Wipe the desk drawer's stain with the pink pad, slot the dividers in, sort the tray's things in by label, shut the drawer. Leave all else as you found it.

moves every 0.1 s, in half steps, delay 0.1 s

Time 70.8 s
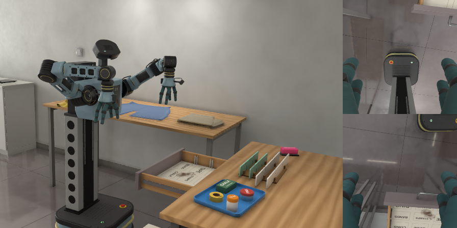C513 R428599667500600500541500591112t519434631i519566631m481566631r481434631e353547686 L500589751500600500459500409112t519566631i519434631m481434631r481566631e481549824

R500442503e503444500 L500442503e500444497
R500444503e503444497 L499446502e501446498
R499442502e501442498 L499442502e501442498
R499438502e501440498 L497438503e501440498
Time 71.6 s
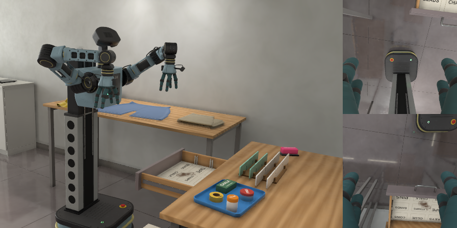C513 R428582667500600500541500591112t519434631i519566631m481566631r481434631e353531685 L501571751500600500459500409112t519566631i519434631m481434631r481566631e481532824

R500444503e503444500 L497444503e501446498
R497444503e501444498 L499446502e501446498
R497442503e501442498 L500444503e501444498
R497440503e501440498 L499440504e501442498
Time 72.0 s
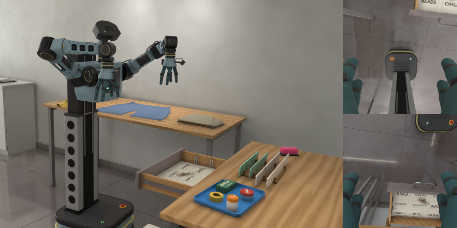C513 R428572667500600500541500591112t519434631i519566631m481566631r481434631e353520685 L501561751500600500459500409112t519566631i519434631m481434631r481566631e481521824

R497436503e503438500 L499436504e500440497
R499436504e503440500 L497436503e500440497
R499438504e503440500 L497438503e500442497
R500442503e503442500 L497442503e500442497
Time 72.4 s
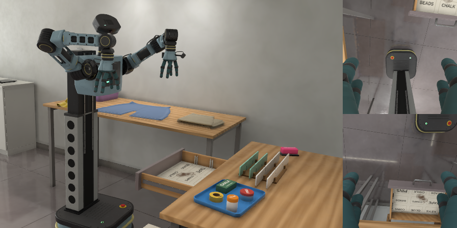C513 R428563667500600500541500591112t519434631i519566631m481566631r481434631e353513685 L501553751500600500459500409112t519566631i519434631m481434631r481566631e481514824

R499442502e503442500 L499442504e500444497
R499442502e503444500 L500442503e500444497
R497442503e501444498 L500444503e500444497
R499442504e501444498 L497444503e501444498
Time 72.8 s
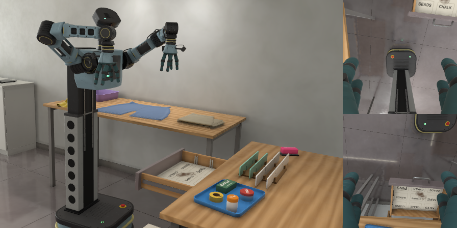C513 R428554667500600500541500591112t519434631i519566631m481566631r481434631e353504686 L501544751500600500459500409112t519566631i519434631m481434631r481566631e481505824

R499440504e501442498 L497442503e501444498
R499440504e503442500 L499442504e501444498
R497446503e501444498 L499446504e501444498
R497452503e503446497 L499452504e503446500
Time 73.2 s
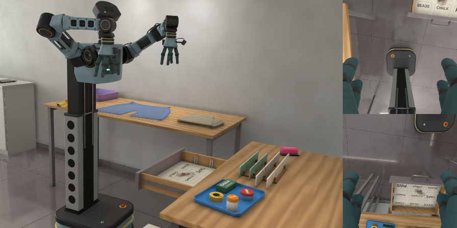C513 R428544667500600500541500591112t519434631i519566631m481566631r481434631e353492685 L501534751500600500459500409112t519566631i519434631m481434631r481566631e481494824

R497462503e501454496 L497462503e503456500
R499472504e503466497 L497472503e503468500
R499482504 L499482504
hold
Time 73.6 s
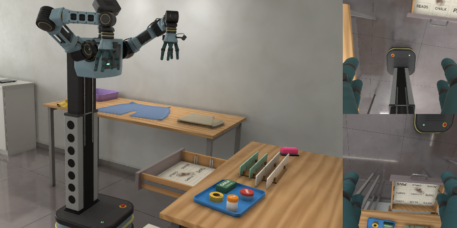C513 R428540667500600500541500591112t519434631i519566631m481566631r481434631e353486685 L500529751500600500459500409112t519566631i519434631m481434631r481566631e482488825

hold
hold
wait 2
B501500499
B505500497
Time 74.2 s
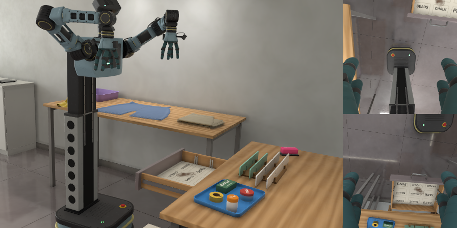C513 R428539667500600500541500591112t519434631i519566631m481566631r481434631e353486685 L501529751500600500459500409112t519566631i519434631m481434631r481566631e482488824

B511499493
B517499489
R504500498 L504502498 B523499485
B528499482
